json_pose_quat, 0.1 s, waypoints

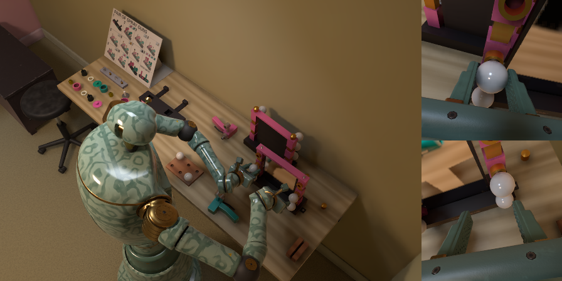R 557 -209 167, 64 20 -75, 29 -96 0, 56. L 531 -12 132, 82 33 -47, 38 -92 0, 38. Base. Camera 26 -815 1641, 21 55 -81, 92 -40 -3
{"right": {"position": [0.557, -0.209, 0.167], "rotation": [0.053, -0.924, -0.138, -0.352], "gripper": 0.056}, "left": {"position": [0.531, -0.012, 0.132], "rotation": [0.098, -0.841, -0.168, -0.505], "gripper": 0.038}, "base": [0.000, 0.000, 0.000]}

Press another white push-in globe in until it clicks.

{"right": {"position": [0.546, -0.203, 0.170], "rotation": [0.049, -0.931, -0.128, -0.339]}, "left": {"position": [0.542, -0.008, 0.133], "rotation": [0.099, -0.842, -0.168, -0.504], "gripper": 0.028}}
